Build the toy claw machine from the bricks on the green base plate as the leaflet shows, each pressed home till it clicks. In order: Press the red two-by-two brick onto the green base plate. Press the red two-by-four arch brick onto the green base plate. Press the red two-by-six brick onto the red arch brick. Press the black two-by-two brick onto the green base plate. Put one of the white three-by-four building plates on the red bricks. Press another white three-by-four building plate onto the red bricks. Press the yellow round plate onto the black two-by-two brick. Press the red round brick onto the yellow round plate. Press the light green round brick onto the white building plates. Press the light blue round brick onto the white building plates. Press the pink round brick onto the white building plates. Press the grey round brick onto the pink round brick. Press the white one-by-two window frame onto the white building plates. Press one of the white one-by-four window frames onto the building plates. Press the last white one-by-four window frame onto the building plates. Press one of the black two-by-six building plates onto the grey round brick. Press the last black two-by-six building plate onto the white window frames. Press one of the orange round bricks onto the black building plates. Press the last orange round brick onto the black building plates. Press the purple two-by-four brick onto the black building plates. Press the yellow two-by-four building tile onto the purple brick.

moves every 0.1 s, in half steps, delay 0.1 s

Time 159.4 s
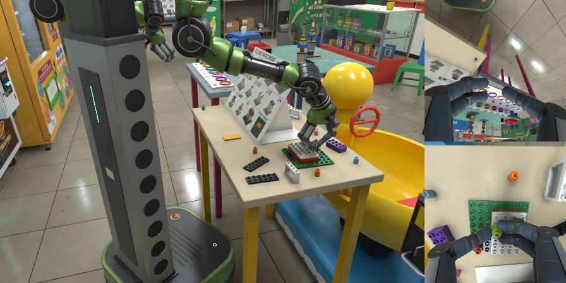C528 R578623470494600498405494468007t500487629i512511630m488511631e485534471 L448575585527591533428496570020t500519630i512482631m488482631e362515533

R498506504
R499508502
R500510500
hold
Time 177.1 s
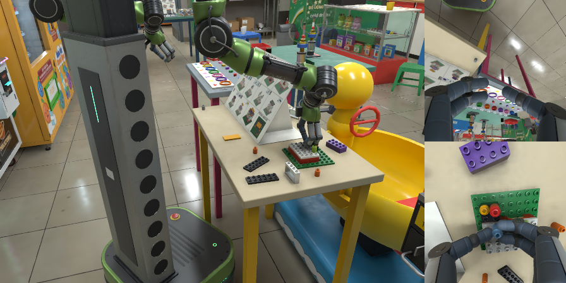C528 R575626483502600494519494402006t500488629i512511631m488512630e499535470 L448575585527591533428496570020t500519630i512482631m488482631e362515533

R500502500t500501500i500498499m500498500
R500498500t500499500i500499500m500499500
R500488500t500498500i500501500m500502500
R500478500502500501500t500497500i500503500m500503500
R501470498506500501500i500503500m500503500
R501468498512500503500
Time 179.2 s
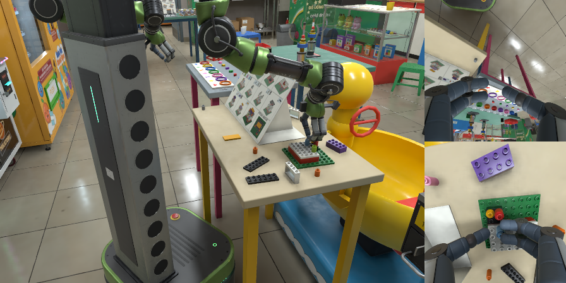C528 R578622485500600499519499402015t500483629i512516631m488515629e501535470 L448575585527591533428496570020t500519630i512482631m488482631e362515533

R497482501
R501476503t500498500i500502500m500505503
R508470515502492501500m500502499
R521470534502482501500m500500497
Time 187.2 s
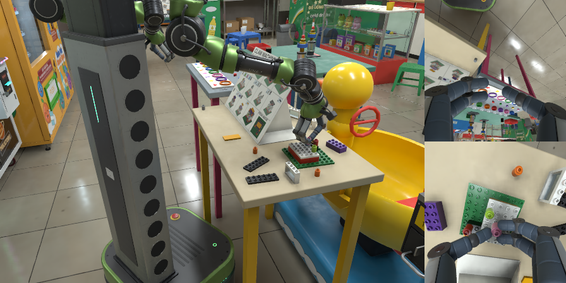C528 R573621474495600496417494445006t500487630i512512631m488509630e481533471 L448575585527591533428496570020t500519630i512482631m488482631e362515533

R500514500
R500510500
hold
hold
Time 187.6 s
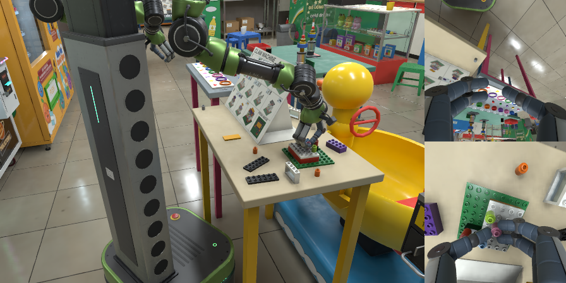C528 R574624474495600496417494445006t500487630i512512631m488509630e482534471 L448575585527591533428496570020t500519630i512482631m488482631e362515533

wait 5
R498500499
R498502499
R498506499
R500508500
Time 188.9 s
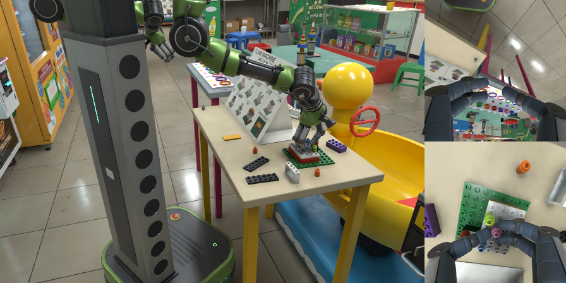C528 R573626474495600496417494445006t500487629i512512631m488509630e483534471 L448575585527591533428497570020t500519630i512482631m488482631e362515533

hold
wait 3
R500504500
hold
hold
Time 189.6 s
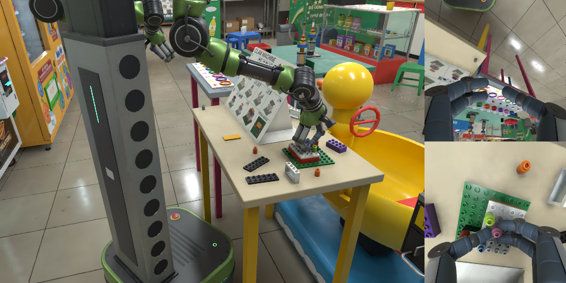C528 R573626474495600496417494445006t500488629i512512631m488509630e483534471 L448575585527591533428497570020t500519630i512482631m488482631e362515533

R500502500t500501500i500498499
R500498500t500499500i500499500m500499500
R500490500t500498500i500502500m500502500
R500480500t500497500i500503500m500503500
R498470499504500495500t500497500i500504500m500504500
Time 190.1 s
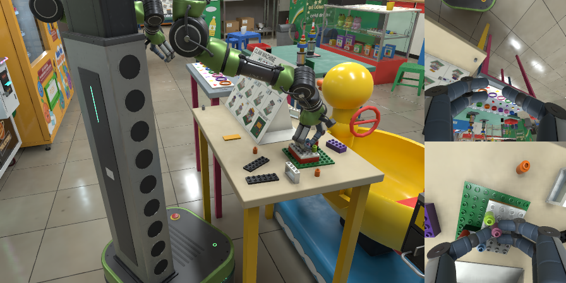C528 R573626474495600496417494445008t500486630i512513631m488509630e483534471 L448575585527591533428496570020t500519630i512482631m488482631e362515533

R499468497507500490500
R512478493i500501500m500504500
R525492490i500499500
R522504490503500499500
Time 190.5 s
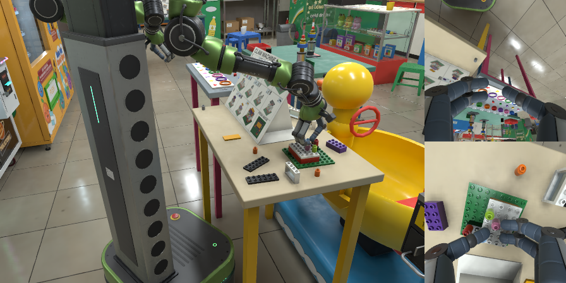C528 R574620474500600499417499445015t500483630i512516631m488514630e481533472 L448575585527591533428497570020t500519630i512482631m488482631e362515533

R513512495
R504516497
R500516500
hold
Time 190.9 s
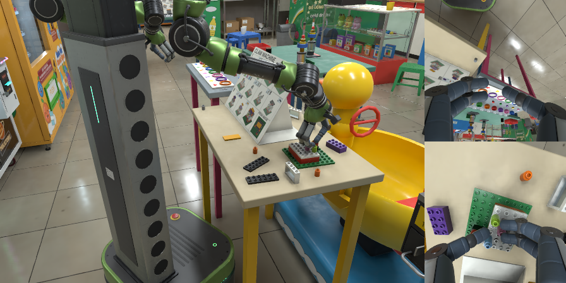C528 R577622473500600500417500445015t500483630i512515631m488515629e483534472 L448575585527591533428496570020t500519630i512482631m488482631e362515533

Rm500501503
hold
hold
Rm500502504
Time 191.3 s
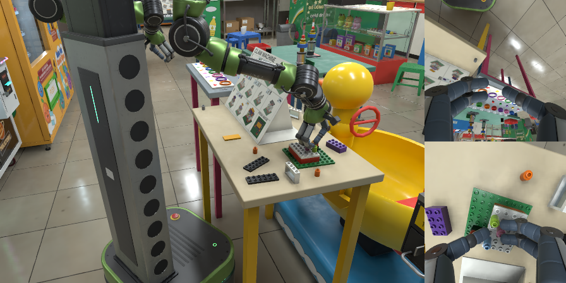C528 R577623473500600500417500445015t500483630i512515631m488515628e483534471 L447575585527591533428497570020t500519630i512482631m488482631e362515533

hold
Rm500502505
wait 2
R500500500m500503505 L519522502496498503500
R500492500 L539546507493494506500
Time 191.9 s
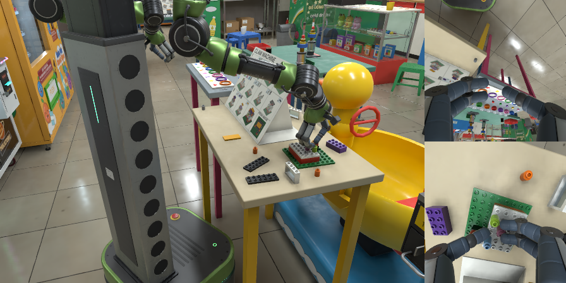C528 R577622473500600500417500445015t500483630i512515631m488515629e483534472 L448575585527591533428497570020t500519630i512482631m488482631e363516533

R500484500m500504505 L561572511488492507500
R498478499498498499500t500497500i500504500m500507503 L576590513484490510500
R490468493497490496500t500493500i500508500m500509500 L587608517478488514500
R475462486495480496500m500505497 L595618518475488519500
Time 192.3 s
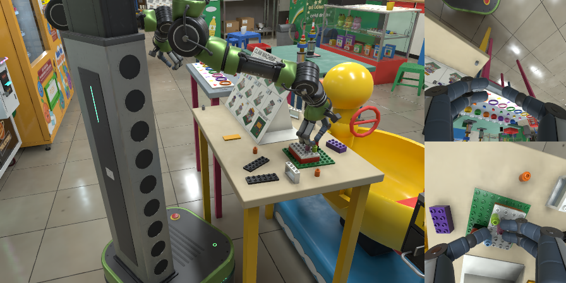C528 R577620473500600500417500444017t500483630i512516631m488518634e482534472 L456586586522593528426498567020t500519630i512482631m488482631e375524535

R454474476492460489500 L595620518473488520500
R434490467490442484500m500500498 L593614519473490520500
R411502458489430477500m500500499 L581602516472490518500
R396502458491430472500 L569588513474492517500
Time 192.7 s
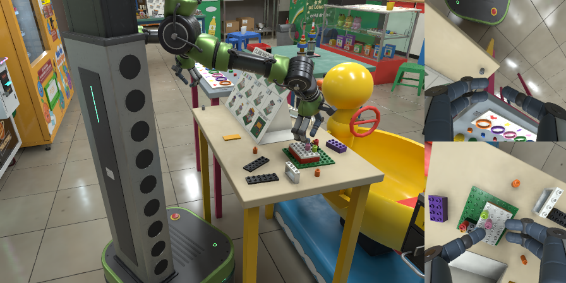C528 R570615469506600496430501428029t500477630i512523631m488523631e475532474 L473607589509599514421498561020t500519630i512482631m488482631e403533542

R394500466490438464500 L549574508479494512500
R404498475487448461500 L531560505
R423496486486462465500 L513544501494498504500
R440496492485476471500 L504530500497500501500
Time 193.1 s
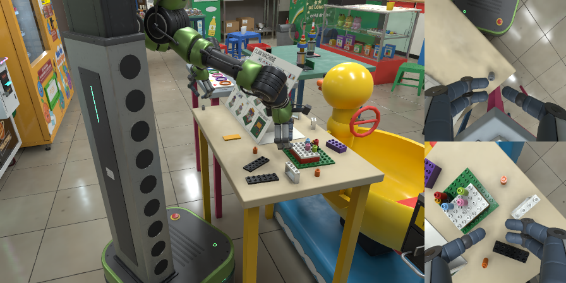C528 R553616463527596496464507407030t500476630i512523631m488523631e465527490 L483622591500600501419500558020t500519630i512482631m488482631e423535550

R462496496490486480500
R478498496493492488500 L498506499
hold
hold
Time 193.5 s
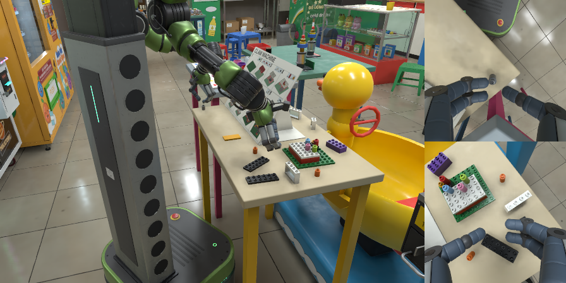C528 R545615462541591494476505403030t500476630i512523631m488523631e466523503 L484626591500600500419500558020t500519630i512482631m488482631e426534551

hold
hold
R498500499
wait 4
R497500496
hold
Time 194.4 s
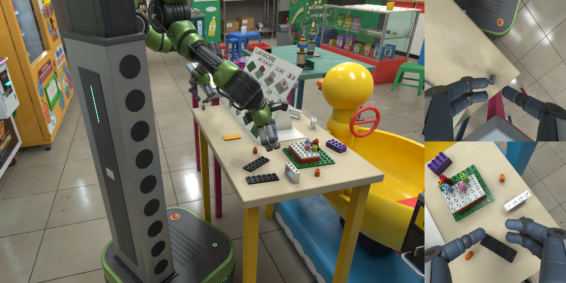C528 R544615462542591493476504403030t500476630i512523631m488523631e466523503 L484626591500600500419500558020t500519630i512482631m488482631e426534551

hold
hold
L502516496
L503534495
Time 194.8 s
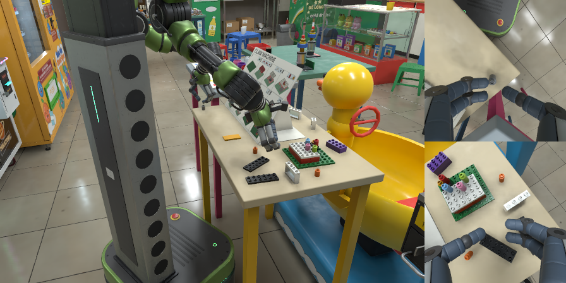C528 R544615461542591493476504403030t500476630i512523631m488523631e466523504 L484627591500600500419500558020t500519630i512482631m488482631e426534551

L502542496
L501538498
L501522498
L498510499
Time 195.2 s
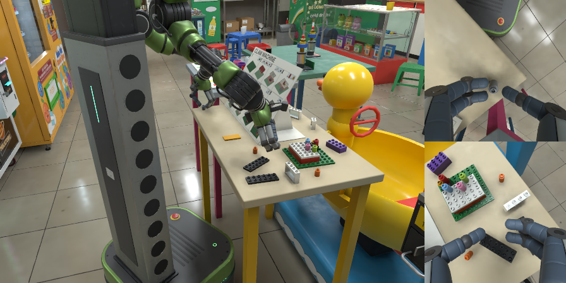C528 R544615461542591493476504403030t500476630i512523631m488523631e466523504 L484633591500600500419500558020t500519630i512482631m488482631e430534552

hold
Lt500496500i500505500m500504500
Lt500495500m500505500
Lt500495500i500506500m500505500
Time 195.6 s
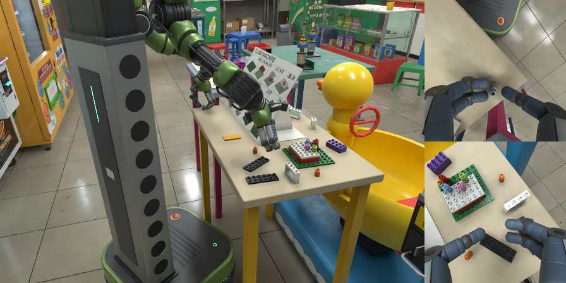C528 R544615461542591493476504403030t500476630i512523631m488523631e466523504 L484634591500600500419500558014t500516630i512485631m488485631e430534552

Lt500495500i500506499m500505500
Lt500495500i500506499m500505500
Lt500500499i500501500m500505500
Lt500498498i500501499m500501499
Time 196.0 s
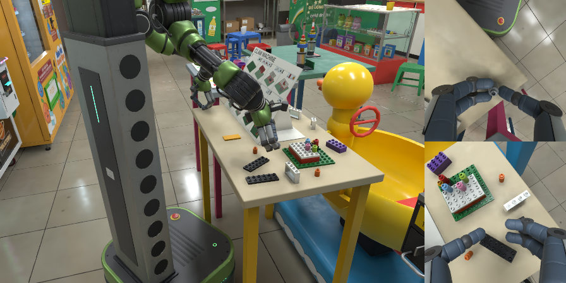C528 R544615461542591493476504403030t500476630i512523631m488523631e466523504 L484633591500600500419500558007t500513630i512489631m488489631e430534552

Lt500496497i500503498m500502498
Lt500496498i500502498m500500498
Lt500498499i500502499
Lm500501499
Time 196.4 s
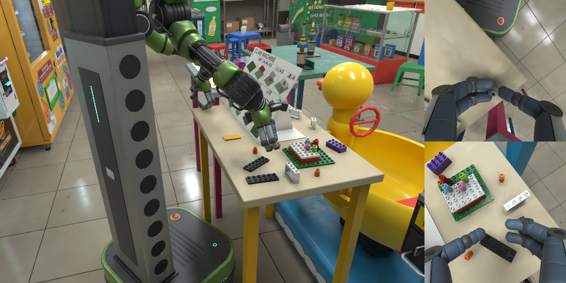C528 R544615461542591493476504403030t500476630i512523631m488523631e466523504 L484634591500600500419500558007t500512629i512489631m488488630e430534552

hold
hold
L499492497m500502499
L499484497t500498499
L497472496
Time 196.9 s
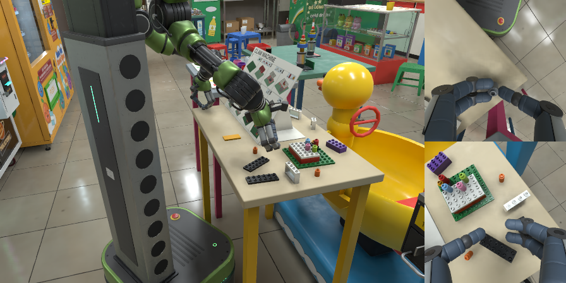C528 R544615461542591493476504403030t500476630i512523631m488523631e466523504 L484632591500600500419500558007t500512629i512489631m488488630e429534552

L492462494
L475454484
L454450470
L439446460
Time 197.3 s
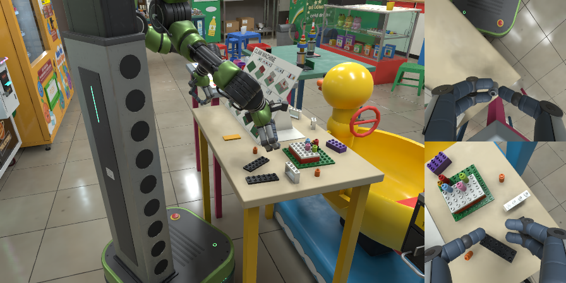C528 R544615461542591493476504403030t500476630i512523631m488523631e466523504 L481625588500600500419500558007t500512629i512489631m488488630e421535549

L434444456t500497499i500503498
L441448461
L451456468
L466470478
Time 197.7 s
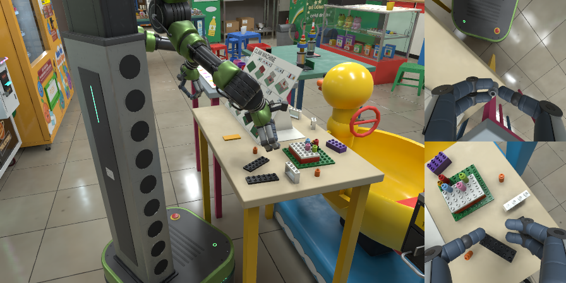C528 R544615461542591493476504403030t500476630i512523631m488523631e466523504 L471617582500600500419500558006t500512629i512489631m488488630e410534545

L478480485
hold
hold
hold
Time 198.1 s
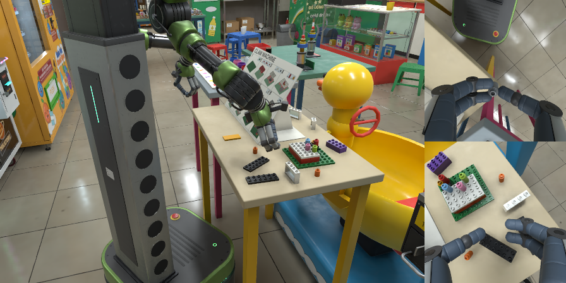C528 R544615461542591493476504403030t500476630i512523631m488523631e466523504 L467614580500600500419500558006t500512629i512489631m488488630e404533543

R498498499
R498488499e499488502 L498490499e500490500
R498472499e500472500 L498472499e498472499
R498458499e500456500 L498456499e500456500
R499454497e501450498 L501452498e500450500
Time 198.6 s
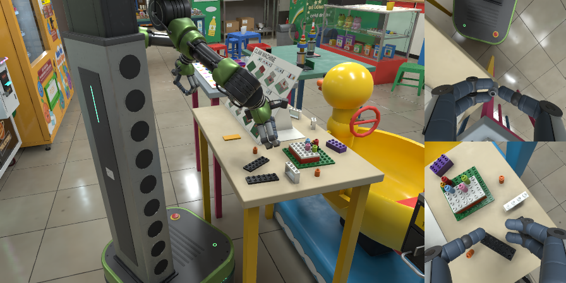C528 R544612461542591493476504403030t500476630i512523631m488523631e466521504 L467611580500600500419500558006t500512629i512489631m488488630e403532542

R501460498e501458498 L501460498e500458500
R501476498e498474499 L501476498e500474500
hold
hold
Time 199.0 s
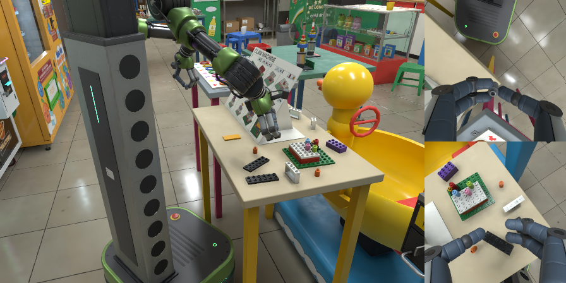C528 R544606461542591493476504403030t500476630i512523631m488523631e466514504 L467604580500600500419500558006t500512629i512489631m488488630e404524543

hold
L498498499 B500500499
B500500495
B500500488
B500500481
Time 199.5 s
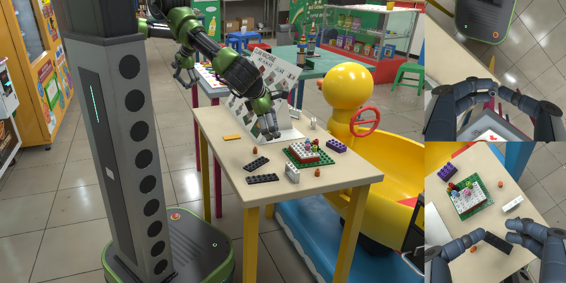C528 R544606460542591493475504403030t500476630i512523631m488523631e466514503 L468604580500600500419500559006t500512629i512489631m488488630e404524543

B501500475
B501500469
B501499463
B500499457
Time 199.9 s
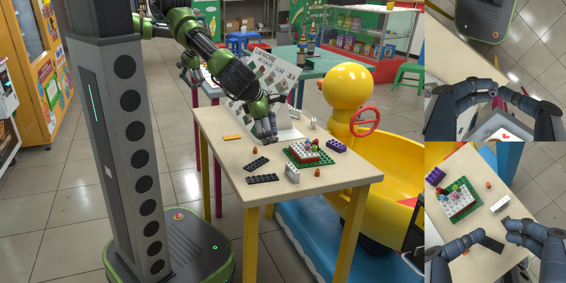C528 R541606452541591489467504406030t500476630i512523631m488523631e467514502 L475604577500600500424500565006t500512629i512489631m488488630e408524546

B501499452
B501500447
B501500441
B501499436
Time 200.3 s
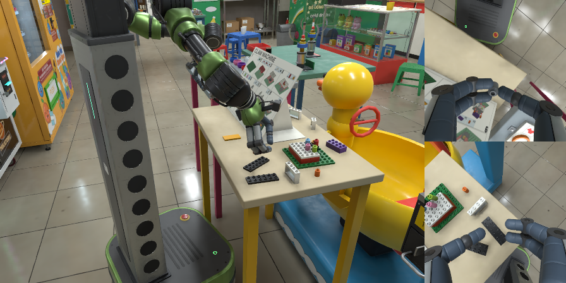C528 R532606436538591482451504413030t500476630i512523631m488523631e469514497 L490604570500600500437500578006t500512629i512489631m488488630e419524552

B501499433
B501499430
B501499426
B501499423
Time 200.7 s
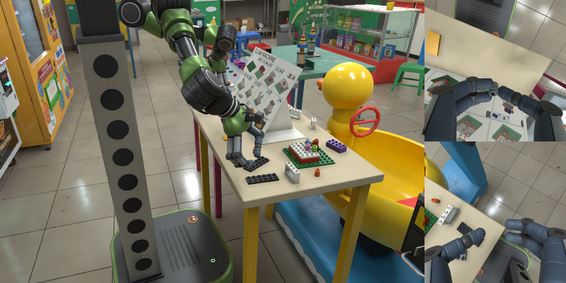C528 R518606418534591475433504426030t500476630i512523631m488523631e469514492 L506604558500600500455500590006t500512629i512489631m488488630e432524555

B501500420
B502500418
R498498500 B502499417
B501499417
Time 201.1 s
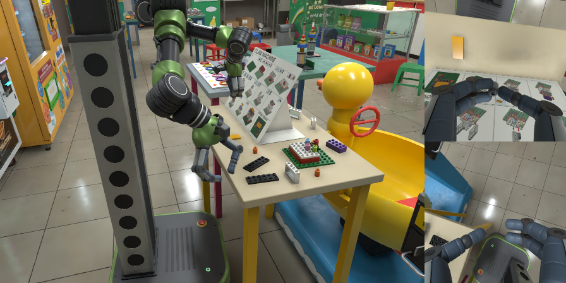C528 R497606402526591467417504444030t500476630i512523631m488523631e469514485 L521604541500600500479500598006t500512629i512489631m488488630e448524556

B501499417
B501499417
B502499417
B502499419
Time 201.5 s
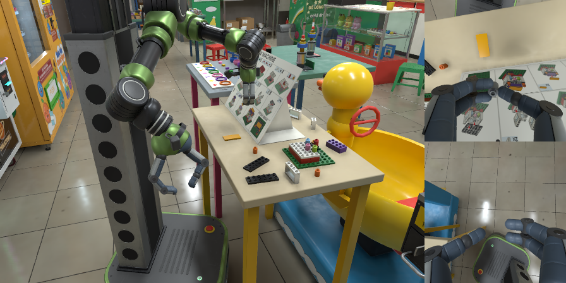C528 R476606392518591462407504464030t500476630i512523631m488523631e467514481 L530604523500600500501500600006t500512629i512489631m488488630e461524554

B501499421
B501499423
B501499425
B501499428
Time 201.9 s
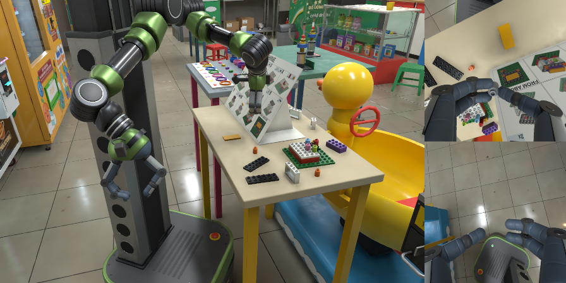C528 R448606387508591458401504491030t500476630i512523631m488523631e463514474 L535604499500600500528500596006t500512629i512489631m488488630e479524546

B501499432
B501500437
B501500442
B501500446
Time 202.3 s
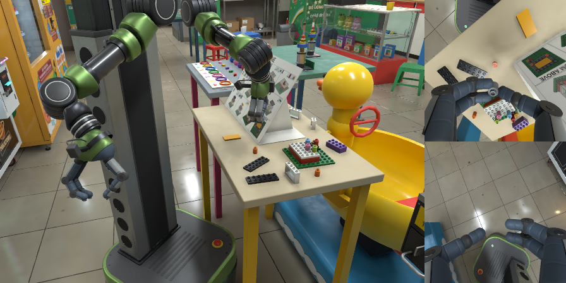C528 R430606388500591458400504508030t500476630i512523631m488523631e460514472 L534604482500600500544500590006t500512629i512489631m488488630e487524541

B501499451
B501499456
B501500462
B500500469
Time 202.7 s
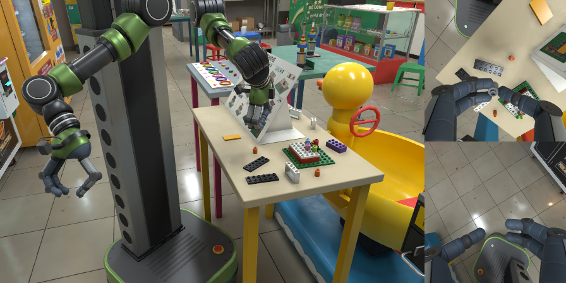C528 R413606391493591458403504524030t500476630i512523631m488523631e456514469 L532604468500600500558500581006t500512629i512489631m488488630e495524532

B500500475
B500500481
Lt500498499m500503498 B501500487
hold
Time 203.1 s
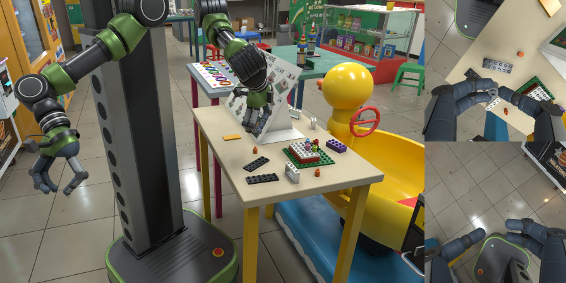C528 R407606394491591459405504530030t500476630i512523631m488523631e454514469 L530604463500600500563500578006t500512629i512489631m488488630e497524529

hold
hold
hold
L522504509498496499500
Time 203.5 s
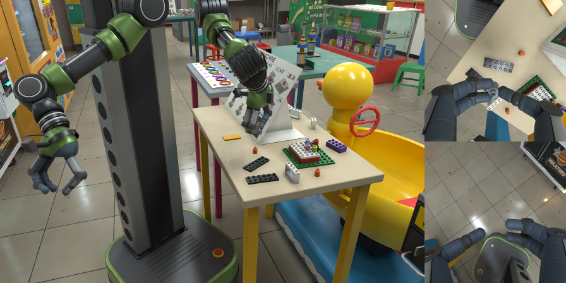C528 R407606393491591459405504530030t500476630i512523631m488523631e455514468 L530604463500600500563500578006t500512629i512489630m488488630e497524529

L548510515496494500500
L579518523496490500500
L599522528496488500500
L618526534496488500500
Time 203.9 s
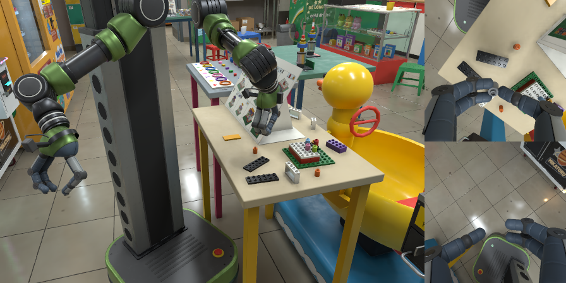C528 R407606394491591459405504530030t500476630i512523631m488523631e455514469 L540606465499600498560502580006t500512629i512489630m488488630e496524528

L628528535496490500500
L630526536496494500500
L620524534497498501500
L594528528499500502500
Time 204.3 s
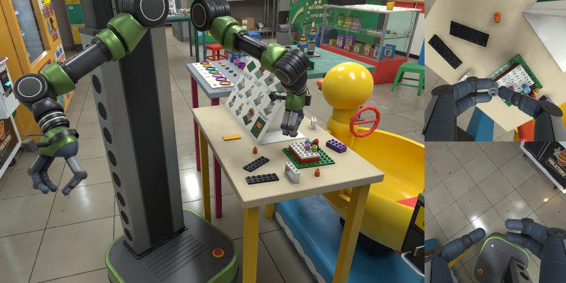C528 R407606394491591459405504530030t500476630i512523631m488523631e455514468 L562611471498600495555505583006t500512629i512489630m488488630e497525519

L565530521
L534528511
L513520505
L502512501500500500500
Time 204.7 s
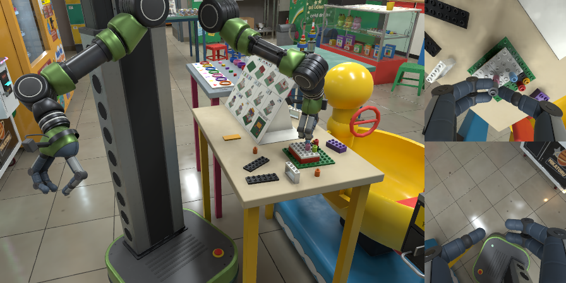C528 R408606394491591459405504530030t500476630i512523631m488523631e455514468 L573617475497600495555506583006t500512629i512489630m488488630e504525512

hold
L497500501
hold
hold
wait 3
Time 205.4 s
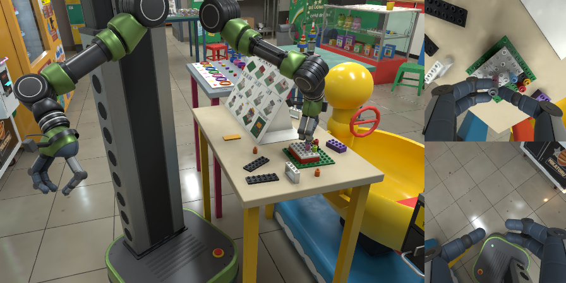C528 R407606394491591459405504530030t500476630i512523631m488523631e455514469 L573618475496600495555506583006t500512629i512489630m488488630e504525512

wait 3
L498504499
L501510498
L501512498
L500510500
L500506500
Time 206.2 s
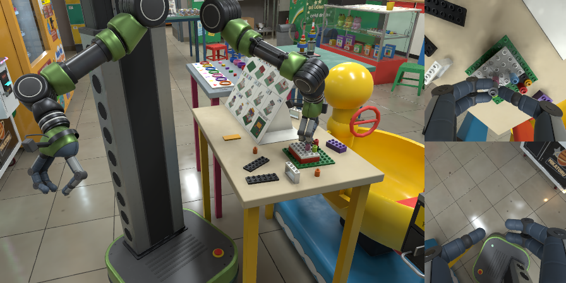C528 R407606394491591459405504530030t500476630i512523631m488523631e455514469 L573619474496600495555506583006t500512629i512489630m488488630e505525511

hold
hold
hold
hold
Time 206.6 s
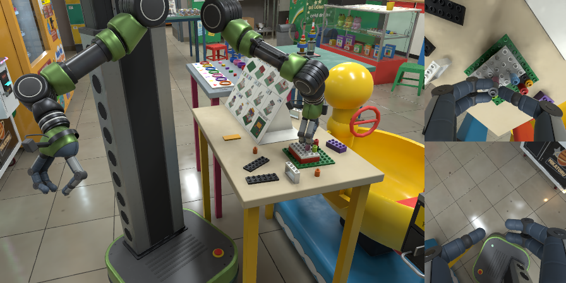C528 R407606394491591459405504530030t500476630i512523631m488523631e455514469 L573620474496600495555506583006t500512629i512489630m488489630e505525511

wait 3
L497502501
L499504502t500498500i500504498m500502500
L499508502
L499510502
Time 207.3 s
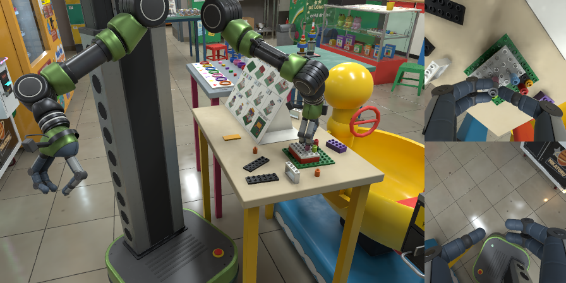C528 R407606394491591459405504530030t500476630i512523631m488523631e455514469 L574620474496600495555506583006t500512629i512489630m488489630e506525511

L499510502
hold
hold
hold
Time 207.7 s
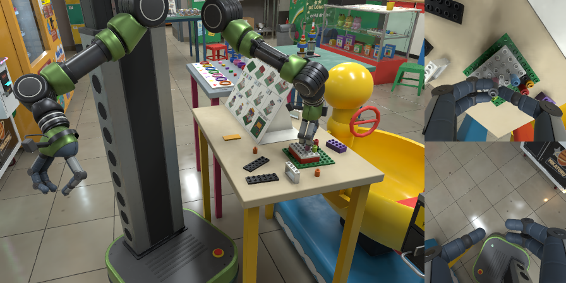C528 R407606394491591459405504530030t500476630i512523631m488523631e455514469 L574621474497600495555506583006t500512629i512489630m488489630e506525510

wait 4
L497502501t500499499i500502499m500501499
L498496499t500500499i500501500m500501500
L498488499t500502500i500498500m500498500
L498478499501500498500t500503500i500497500m500497500
L496470500506500496500t500503500i500497500m500496500
L498466499509500493500m500498500
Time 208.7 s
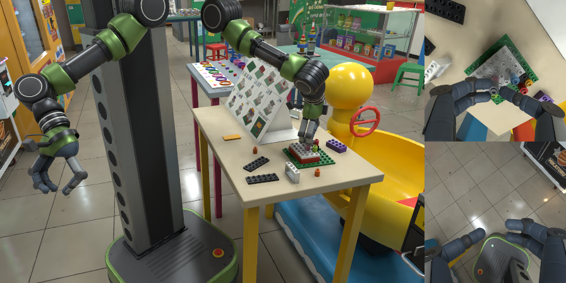C528 R408606394491591459405504530030t500476630i512523631m488523631e455514469 L574618474497600496555505583012t500515629i512487630m488486630e505525511

L511476500509500493500i500498500
L523490501
L523504501m500499500
L513512501
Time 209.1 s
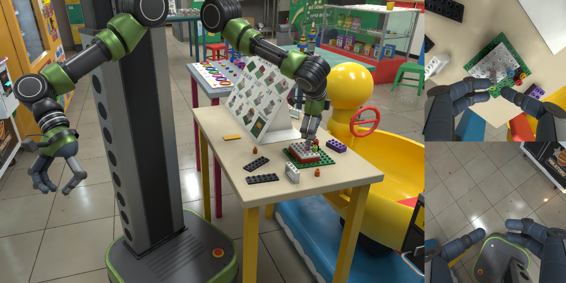C528 R407606394491591459405504530030t500476630i512523631m488523631e455514469 L576616474500600500555500583014t500517629i512485630m488485630e505525511

L504514501
L499514502
Li500499501
hold
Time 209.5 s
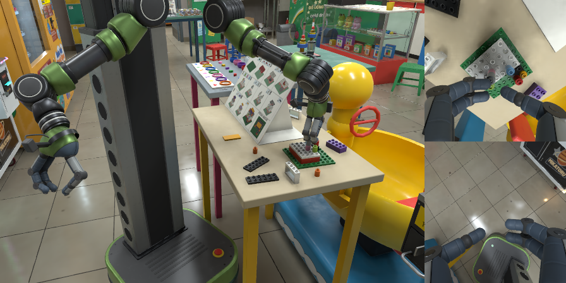C528 R407606394491591459405504530030t500476630i512523631m488523631e455514469 L577618474500600500555500583014t500517629i512486628m488484630e507525509

Li500498503
Li500498504
hold
Li500498505
Li500497505
Li500497505
Li500496506
hold
L499500504
